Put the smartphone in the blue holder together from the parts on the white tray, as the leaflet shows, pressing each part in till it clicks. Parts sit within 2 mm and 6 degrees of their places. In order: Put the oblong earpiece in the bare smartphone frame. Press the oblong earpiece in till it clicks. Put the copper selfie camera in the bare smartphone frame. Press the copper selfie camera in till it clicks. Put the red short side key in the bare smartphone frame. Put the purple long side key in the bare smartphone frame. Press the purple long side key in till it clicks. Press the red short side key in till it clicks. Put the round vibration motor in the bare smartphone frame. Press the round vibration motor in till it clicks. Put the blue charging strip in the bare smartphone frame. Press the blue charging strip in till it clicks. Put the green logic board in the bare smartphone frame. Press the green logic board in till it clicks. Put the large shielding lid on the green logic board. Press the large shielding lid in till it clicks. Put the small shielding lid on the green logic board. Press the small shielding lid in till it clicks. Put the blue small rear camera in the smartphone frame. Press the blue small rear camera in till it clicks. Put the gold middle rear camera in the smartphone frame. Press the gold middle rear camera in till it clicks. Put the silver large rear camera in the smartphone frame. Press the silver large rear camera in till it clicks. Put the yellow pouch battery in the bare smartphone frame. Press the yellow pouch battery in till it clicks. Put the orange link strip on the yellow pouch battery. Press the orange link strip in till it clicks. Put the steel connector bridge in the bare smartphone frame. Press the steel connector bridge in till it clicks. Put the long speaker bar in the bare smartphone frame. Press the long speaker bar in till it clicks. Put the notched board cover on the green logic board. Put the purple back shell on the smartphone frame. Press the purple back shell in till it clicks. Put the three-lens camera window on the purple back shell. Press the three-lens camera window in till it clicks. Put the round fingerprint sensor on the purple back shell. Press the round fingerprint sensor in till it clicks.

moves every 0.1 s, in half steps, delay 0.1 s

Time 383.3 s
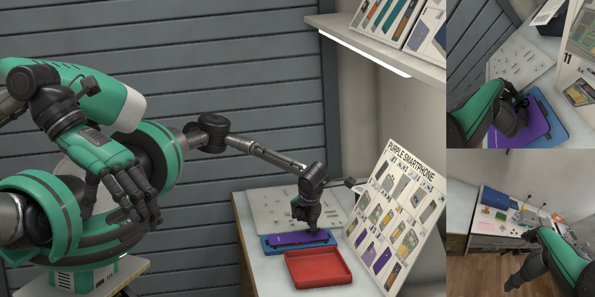C516 R457590486499600500590501456096t515488623i521606624m504606625r487607622l472604602e365584515 L546697712493600500506500400006t517469607i518439608m506456565r490459558l478458552e483626732

L500500500
hold
Lt500498499i501503498r500499500
Lt500499500i500501500
Lt500501500i500499500r500501500
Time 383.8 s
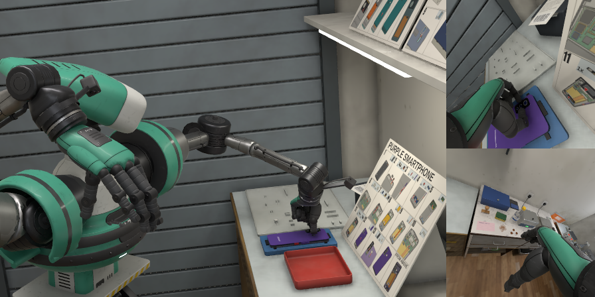C516 R457590486499600500590501456096t515488623i521606624m504606625r487607622l472604602e365584515 L546697711493600500506500400006t517469607i518439608m506456565r490459558l478458552e483626732

Lt500502500i500498500r500501500
Lt500503500i500497500
Lt500502500i499497500m500501504r500500503l500502502
L500498500m500500506r500500504l500502503
L500494500m500501507l500501502
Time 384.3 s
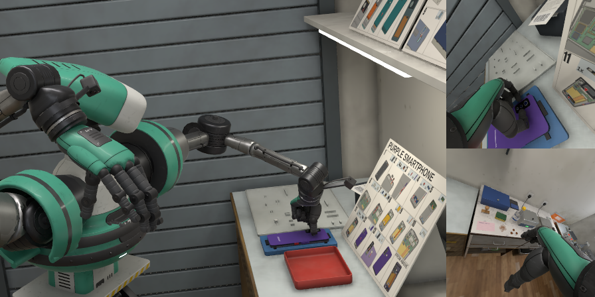C516 R457590486499600500590501456096t515488623i521606624m504606625r487607622l472604602e365584515 L546697711493600500506500400010t517471607i518436608m506456566r490459558l478459552e483626732

L500488500498502499500t500497500i500503500m500500506r500501506l501501506
L498486499499508497500t500495500i501505500
L498484499500516496500i501505500
L498484499500520496500t500497500i501505500
L497484501499520495500i500505500
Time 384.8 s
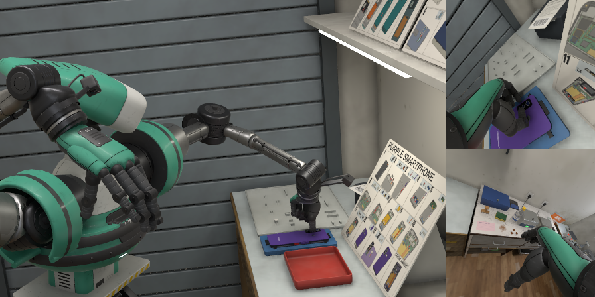C516 R457590486499600500590501456096t515488623i521606624m504606625r487607622l472604602e365584515 L546695712494600500500500400005t517467607i518439608m506457574r490460566l479461560e484616732

L497482501497526494500t500498500i500505500
L499480502498528492500t500498500i500505500
L497484501499520495500t500497500i501505500
L497494501501508498500t500497499i501504499
Lt500497499
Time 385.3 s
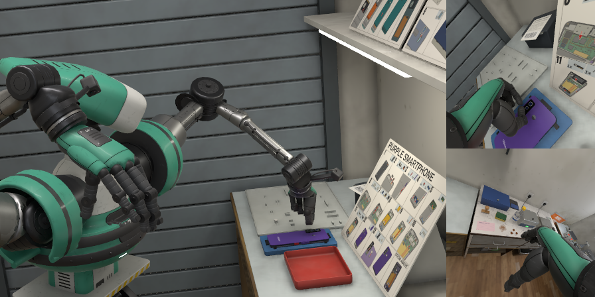C516 R457590486499600500590501456096t515488623i521606624m504606625r487607622l472604602e365584515 L545691712500600499480499402000t517464607i519446609m506456574r490460566l479461560e481599730

Lt500496500
Lt500496500
L502512501t500496500
L502524501t500499499i500502499
L502530501t500499498i500504498m500500498r500499498l500499498
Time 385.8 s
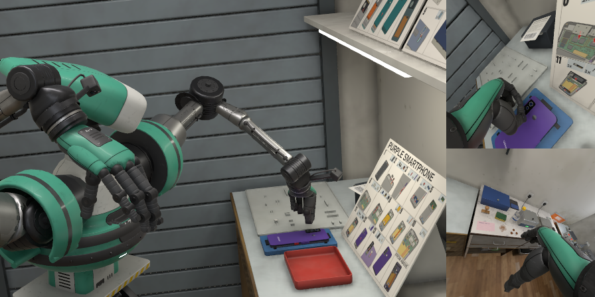C516 R457590486499600500590501456096t515488623i521606624m504606625r487607622l472604602e365584515 L546691712500600500479500402000t517460607i519448608m506456574r490460566l479461560e481600730

L502526504m500500497r500500497l501500497
L502520501t501498499m500500497r500500497l501500497
L500514500m500500497r500500497l500500498
L500510500m500500497
L500510500t501497499r500499498l500499499
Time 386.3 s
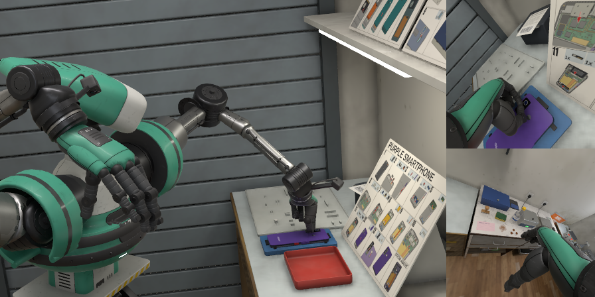C516 R457590486499600500590501456096t515488623i521606624m504606625r487607622l472604602e365584515 L546697712500600500479500402000t517461606i519450607m506456571r490460563l479461556e482605731

Lt501496498i501503498m500500497r500499498l500499498
Lm500500497r500499498
Lr500499498l500499498
Lm500499498r500499498l500499498
L500506500r500499498
L500498500
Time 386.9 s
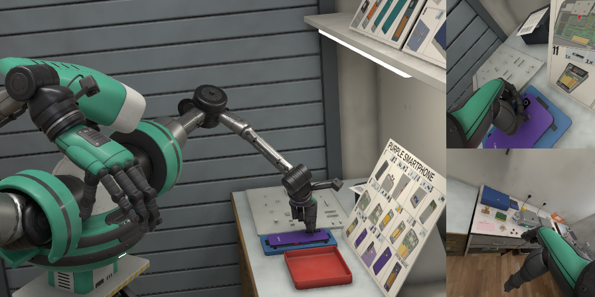C516 R457590486499600500590501456096t515488623i521606624m504606625r487607622l472604602e365584515 L546698712500600500479500402000t518460605i520450606m506456566r490458559l478459553e482605731

L500488500
L500476500
L500466500e495466493
L498466499
L498470499
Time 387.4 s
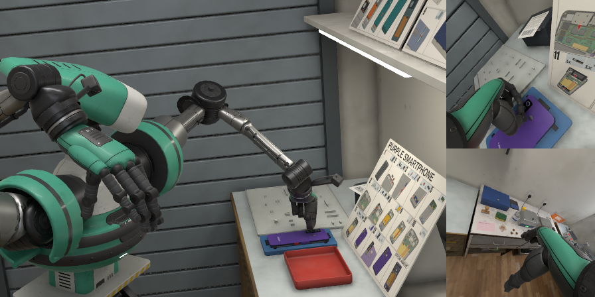C516 R457590486499600500590501456096t515488623i521606624m504606625r487607622l472604602e365584515 L546694712500600500479500402000t518460606i520449607m506455565r490458558l478459552e482601730

L500482500
hold
Lt500498500i500502500
Lm500501501r500500501l501501501
L498500503t500499499i500501499m500501502
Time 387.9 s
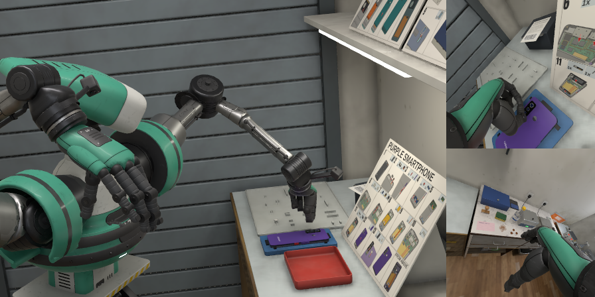C516 R457590486499600500590501456096t515488623i521606624m504606625r487607622l472604602e365584515 L546690712500600500479500402000t518460606i520449607m506455565r490458558l478459552e481598730

L486500520500504500500t500501499i499498499m500501503r500500502l501501502
L470500543500508500500t500506501i499492500m500500506r500501505l501502503
L453500565500512500500t500508502i498489501m500500507r500500504l500501505
L442500580500516500500t500508502i499490501r499499503
L436500586500518500500t500504500r500500502l500500503
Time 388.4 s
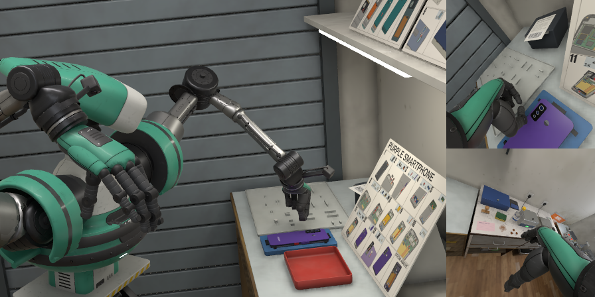C516 R457590486499600500590501456096t515488623i521606624m504606625r487607622l472604602e365584515 L541690720500600500474500403001t517466607i519442608m506456571r490459563l479461557e476590729

L436502586500518500500m500500501
L440504583500516500500t500500499r500501501
L447508575500516500500r500501501
L460516557500514500500e482484494
L474522536502510501500r500501501
